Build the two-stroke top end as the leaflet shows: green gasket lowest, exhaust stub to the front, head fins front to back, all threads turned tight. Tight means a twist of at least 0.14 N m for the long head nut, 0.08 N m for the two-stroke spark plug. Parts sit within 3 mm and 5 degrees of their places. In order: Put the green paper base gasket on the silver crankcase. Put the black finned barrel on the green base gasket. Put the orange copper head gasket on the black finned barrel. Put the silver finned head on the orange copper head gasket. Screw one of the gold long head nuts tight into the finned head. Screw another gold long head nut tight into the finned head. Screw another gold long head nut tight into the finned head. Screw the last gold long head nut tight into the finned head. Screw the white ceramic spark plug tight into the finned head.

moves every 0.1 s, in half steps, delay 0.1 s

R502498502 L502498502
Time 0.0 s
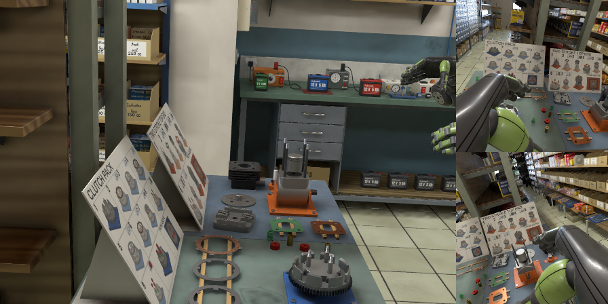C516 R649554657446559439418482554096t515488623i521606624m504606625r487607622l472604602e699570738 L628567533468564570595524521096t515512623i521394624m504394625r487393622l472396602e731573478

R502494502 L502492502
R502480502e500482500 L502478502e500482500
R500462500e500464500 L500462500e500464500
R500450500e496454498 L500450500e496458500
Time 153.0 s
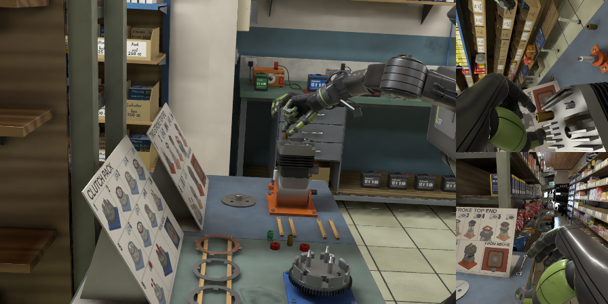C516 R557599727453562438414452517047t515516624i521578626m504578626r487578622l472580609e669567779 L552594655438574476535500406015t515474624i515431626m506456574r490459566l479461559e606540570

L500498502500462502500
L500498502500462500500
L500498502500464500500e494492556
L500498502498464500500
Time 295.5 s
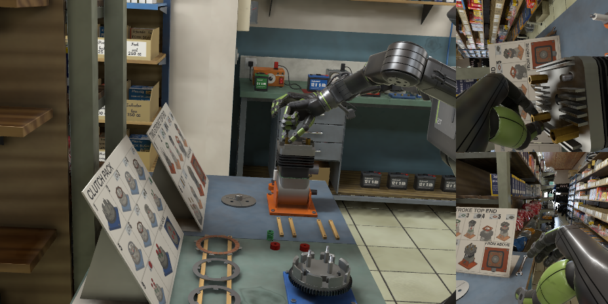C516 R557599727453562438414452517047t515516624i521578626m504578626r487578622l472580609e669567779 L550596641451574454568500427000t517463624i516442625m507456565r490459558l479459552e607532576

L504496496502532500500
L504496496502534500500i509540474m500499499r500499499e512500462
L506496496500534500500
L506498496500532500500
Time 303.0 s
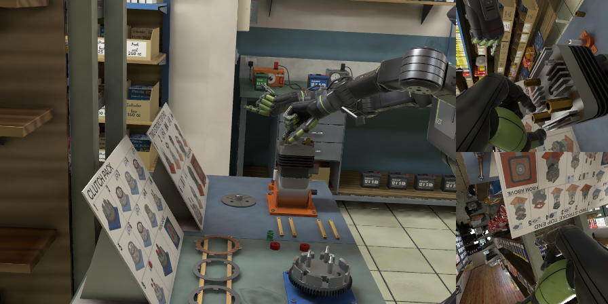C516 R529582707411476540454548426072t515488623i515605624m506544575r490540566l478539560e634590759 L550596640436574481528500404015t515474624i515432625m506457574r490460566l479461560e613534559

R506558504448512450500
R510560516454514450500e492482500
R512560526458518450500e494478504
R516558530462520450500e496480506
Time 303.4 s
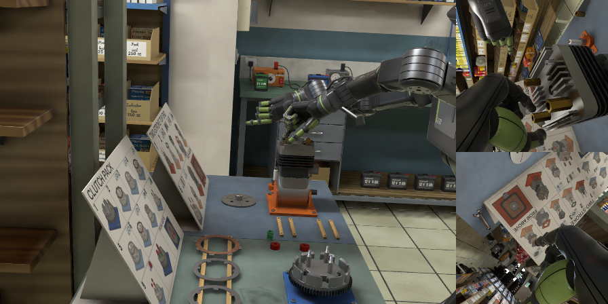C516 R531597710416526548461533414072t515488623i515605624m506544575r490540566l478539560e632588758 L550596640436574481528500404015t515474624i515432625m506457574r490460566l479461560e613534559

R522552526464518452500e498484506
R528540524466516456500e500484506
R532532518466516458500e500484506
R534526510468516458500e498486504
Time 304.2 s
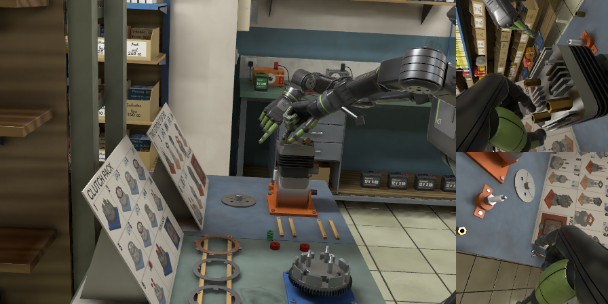C516 R544614716464587533455515412072t515488623i515605624m506544575r490540566l478539560e632581761 L550596640436574481528500404015t515474624i515432625m506457574r490460566l479461560e613534559

R530492494474508474500e498490502
R526490494476508476500e498490502
R524488494478506478500e498494500
R522486494480504480500e498492500
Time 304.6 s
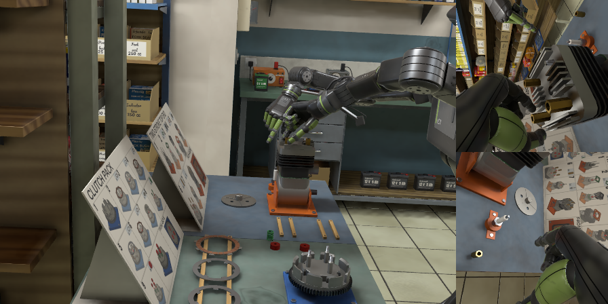C516 R550613715484597517452507413072t515488623i515605624m506544575r490540566l478539560e633579762 L550596640436574481528500404015t515474624i515432625m506457574r490460566l479461560e613534559

R520486492484504484500
R516486494486504486500
R514486494488502488500
R512488494490502492500
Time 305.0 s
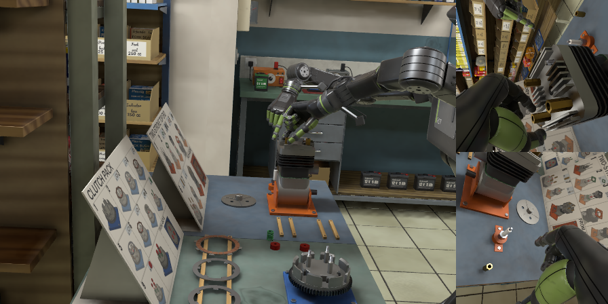C516 R554611714496600505450502414072t515488623i515605624m506544575r490540566l478539560e633578762 L550596640436574481528500404015t515474624i515432625m506457574r490460566l479461560e613534559

R510490494492502494500
hold
R504496498498500498500e494494498
Re498494500
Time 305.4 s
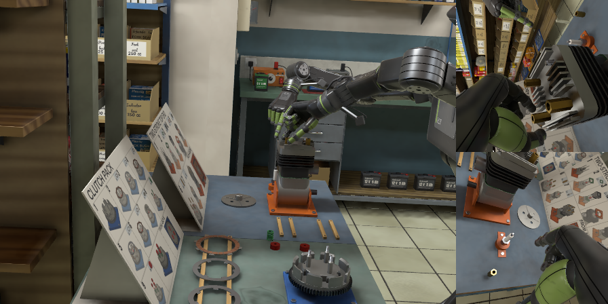C516 R556610713500600500449500414072t515488623i515605624m506544575r490540566l478539560e633578762 L550596640436574481528500404015t515474624i515432625m506457574r490460566l479461560e613534559

hold
hold
R502502496t500505501i499495501 L502474496
R502508494t500511501i499489501 L502450492502498498500
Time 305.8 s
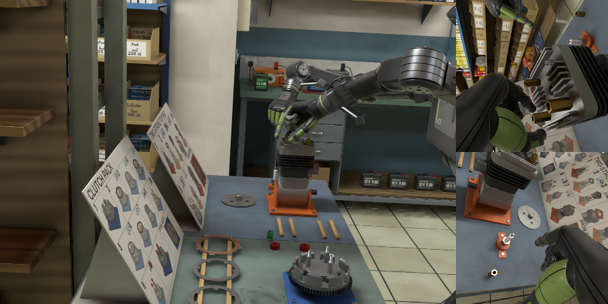C516 R556610713500600500449500414071t515488623i515605624m506544575r490540566l478539560e633577763 L550596640436574481528500404015t515474624i515432625m506457574r490460566l479461560e613534559

R504512494t500515501i500486501 L504452476510490490500
R504514494t500513500i500487500 L504468460518484484500
R502518492t500512500i500487500 L502476450522480480500
R500520490t500513500i500487500 L500478446524478478500e526498460
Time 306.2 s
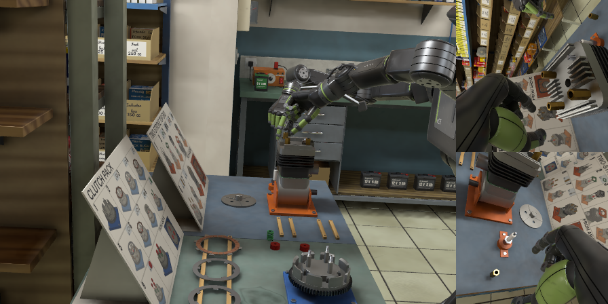C516 R556613712500600500449500414045t515505624i515588625m506544575r490540566l478539560e634578763 L551587634443581483536506407015t515474624i515432625m506457574r490460566l479461560e617529554

R502522492t500513500i500487500 L502480444524478478500e528502460
R502524492t500511500i500488500 L502482446524480480500e528508458
R504528492t500509500i500495500 L504486446526480482500e528516456
R502526492t500501500i500496500 L504488444528478484500
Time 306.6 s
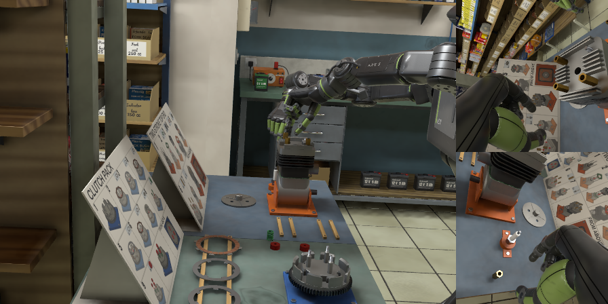C516 R556618710500600500449500414023t515520624i515572625m506543574r490540566l478539560e634580762 L551584623459591491552515416015t515474624i515432625m506457574r490460566l479461560e623530545

R502528492t500503500 L504492442528478484500
R502526490t500503499i500495499r500500499l501500499 L504496442528478484500
R502526492t501514497i502486497m500500497r500500497l501500497 L504500442528478486500
R502528492t500504499i500496499m500500499r500500499l500500499 L504504442530480490500
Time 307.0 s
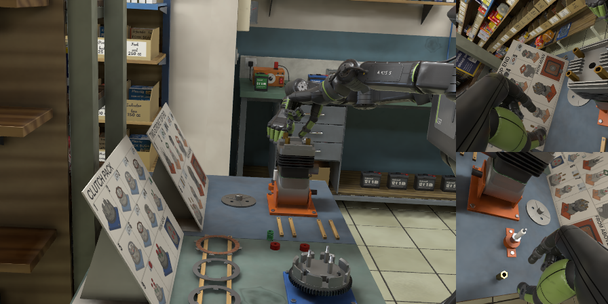C516 R556625709500600500449500414016t515525624i515568625m506543574r490540566l479539560e634583761 L552583612471595506567525430015t515474624i515432625m506457574r490460566l479461560e630535535

R502526492t501510498i501491498m500500498r500501498l500500499 L506508444530480494500e538534460
R502524492t500494502i499508502m500500502r500500502l500500501 L506512444530480494500e542530462
R502522494l500500501 L506514446532480496500
R502520496 L506518446534478498500
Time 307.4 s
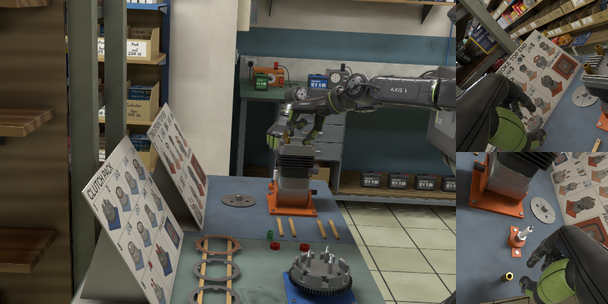C516 R556631707500600500449500414009t516529624i516564625m506543573r490540565l479539559e634585760 L552585600474594523578535448015t515474624i515432625m506457574r490460566l479461560e639542526

R502516496 L508520446532478500500
R502514496 L508520446532480502500
R502510496 L506520448532480502500
R502508498 L506522448532480500500
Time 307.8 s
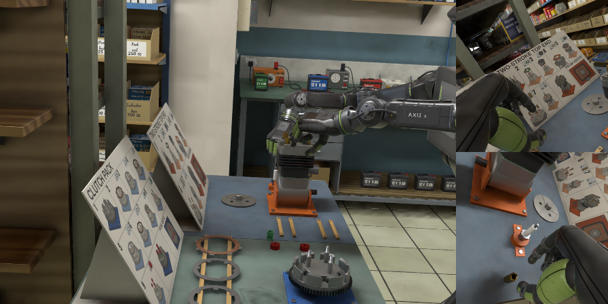C516 R556634706500600500449500414016t515525625i515569626m506543574r490540566l478539559e634587760 L553589590469587539584544468015t515474624i515432625m506457574r490460566l479461560e649551519

L508522450532480500500
R502500500 L508520450532480502500
L506516460526482502500
L504514468520486500500
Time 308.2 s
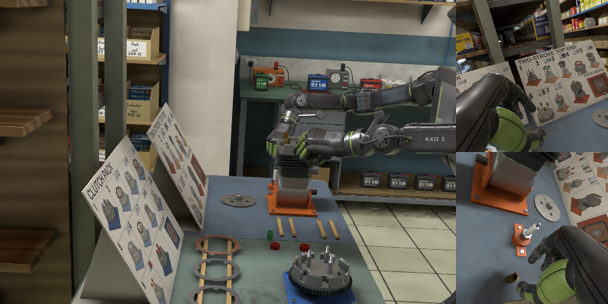C516 R556636706500600500449500414016t515525625i515569626m506543574r490540566l478539559e634588759 L554594578461574555587550495015t515474624i515432625m506457574r490460566l479461560e658558515

L504512472518488500500
L504510474518488500500
L504508478514490500500
L504506482512492502500
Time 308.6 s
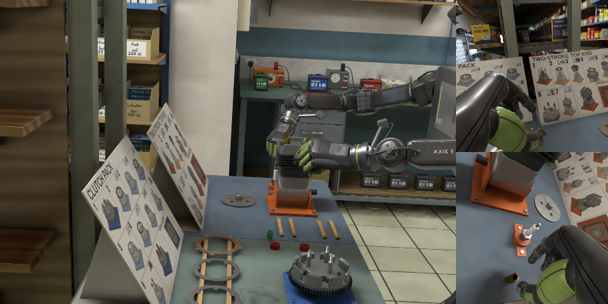C516 R556636706500600500449500414016t515525625i515569626m506543574r490540566l478539559e634588759 L554597573457566561587549509015t515474624i515432625m506457574r490460566l479461560e663563513

L504506486510492502500
L504504492
L504500498
hold
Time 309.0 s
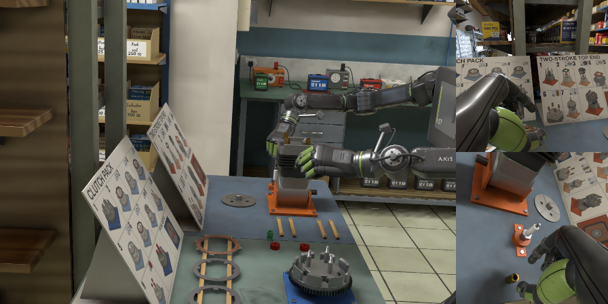C516 R556636706500600500449500414016t515525625i515569626m506543574r490540566l478539559e634588759 L555598570454563563586548515015t515474624i515432625m506457574r490460566l479461560e666568513

L502498502
hold
hold
L502498504
R502498502 L502498506
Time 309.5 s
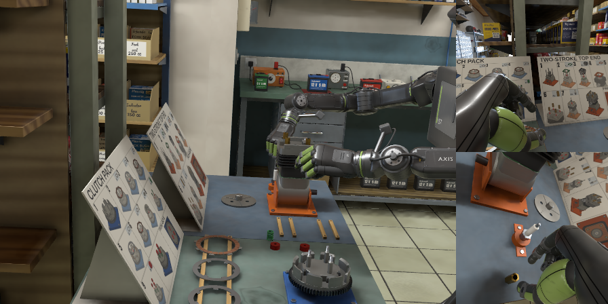C516 R556636706500600500449500414016t515525625i515569626m506543574r490540566l478539559e634588759 L554598570454563563586549515015t515474624i515432625m506457574r490460566l479461560e666568513

L504498506
hold
R504498502
hold
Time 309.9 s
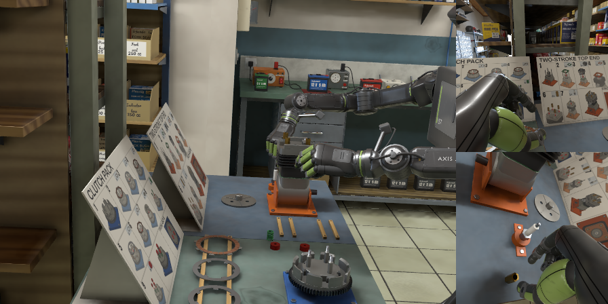C516 R556636706500600500449500414016t515525625i515569626m506543574r490540566l478539559e634588759 L555597571454562563586549515015t515474624i515432625m506457574r490460566l479461560e666569513

R504502502
R506516500502496500500
R510530500502494500500
R508536500
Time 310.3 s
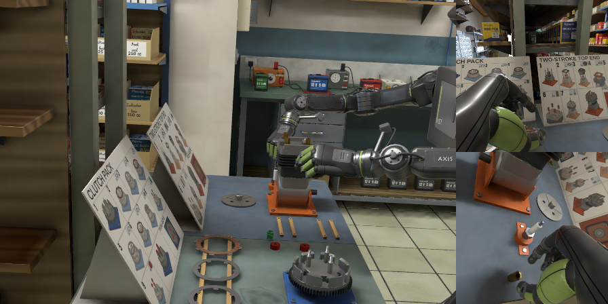C516 R556637706500600500450500413016t515525625i515569626m506543574r490540566l478539559e634588759 L555598571454563563586549515015t515474624i515432625m506457574r490460566l479461560e666569513

R504534502 L502498502
R502526502
R502518500
R502508500
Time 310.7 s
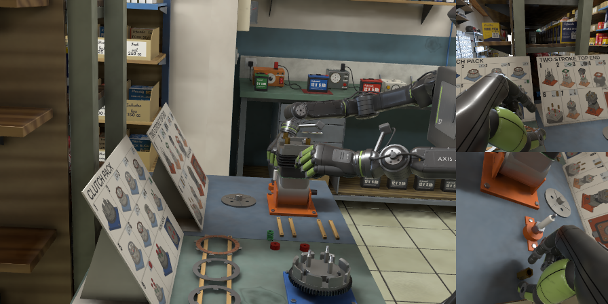C516 R557645706500600501451501413016t515525625i515569626m506543574r490540566l478539559e635591759 L554598571454563563586549515015t515474624i515432625m506457574r490460566l479461560e666569513

hold
hold
Rt500507500i500495500
hold
Rt500506500i500494500
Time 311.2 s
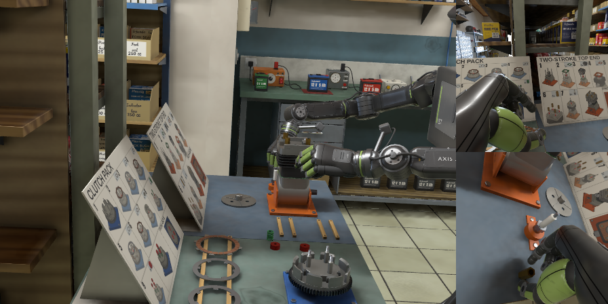C516 R557646706500600501451501413012t515528625i516567626m506543574r490540566l478539559e635592758 L554598571454563563586549515015t515474624i515432625m506457574r490460566l479461560e666569513

Rt500505500i500494500
Rt499505500i500494500
Rt499505500i500494500
Ri500497500
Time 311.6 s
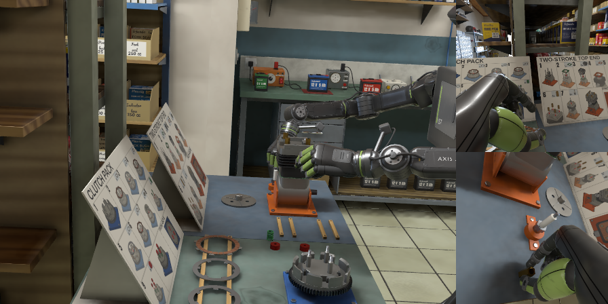C516 R557646706500600501451501413003t515534625i515560626m506543574r490540566l478539559e635592758 L554598571454563563586549515015t515474624i515432625m506457574r490460566l479461560e666569513

Rt501505498i501495498m500500499r500500499
Rt501509496i501491496m500500497r500500497l501500498
Rt501512495i502488495
Rt501512496m500500497r500500497l501500497
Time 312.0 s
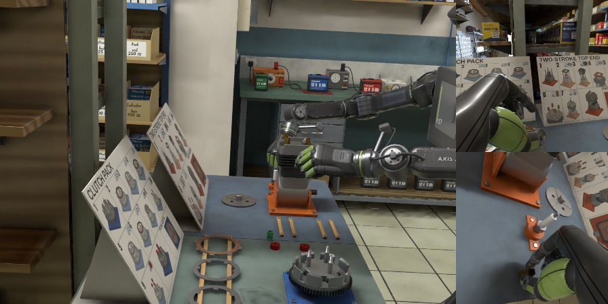C516 R557646706500600501451501413001t515535624i516559625m506544573r490540565l479539559e635592758 L554598571454563563586549515015t515474624i515432625m506457574r490460566l479461560e666569513

Rm500500497r500500497
Ri502489497m500500497r500500497l501500498
Rm500500497r500500497l500500498
hold
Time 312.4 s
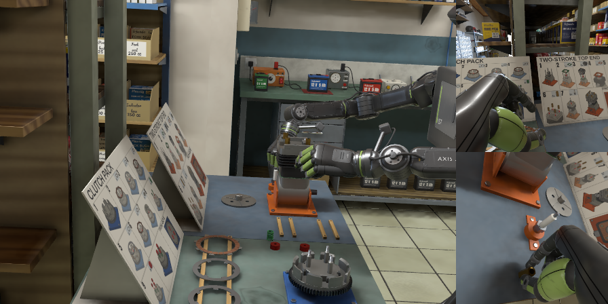C516 R557646706500600501451501413001t515535624i516558625m506544569r490540561l479539555e635592758 L554598571454563563586549515015t515474624i515432625m506457574r490460566l479461560e666569513

R502494502m500500497r500500497l500500498
R502482502
R502464498500498500500t502511497m500500497r500501498l500501498
R504448490500492500500
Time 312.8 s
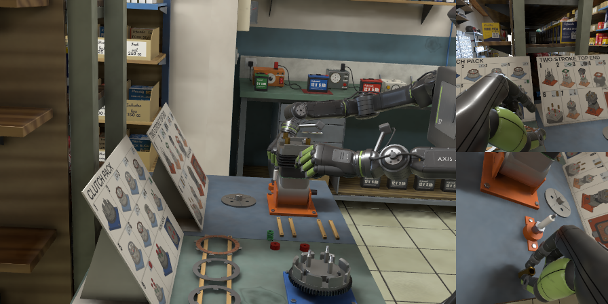C516 R557644706500600501451501413001t515535624i516558626m506544566r491540558l479539553e635591759 L554598571454563563586549515015t515474624i515432625m506457574r490460566l479461560e666569513

R506434482500484500500m500501498l500501499
R508420472500474500500m500501498r499501499l500501499
R508410462500466500500
R508406458498462500500e458464476
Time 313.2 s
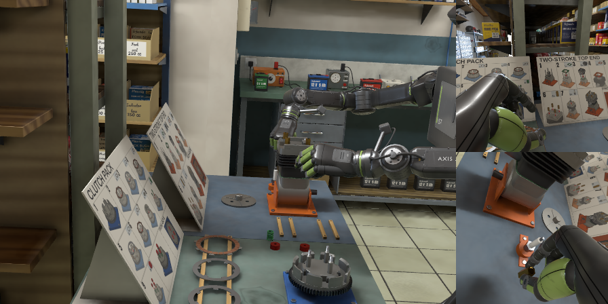C516 R558631702500600501462501408001t515535624i516558626m506545563r490541557l478541552e632587758 L554598571454563563586549515015t515474624i515432625m506457574r490460566l479461560e666569513

R510406458498462500500r500502499l500501499
R510406460500464500500
R510406460500464500500
R510408458500464498500
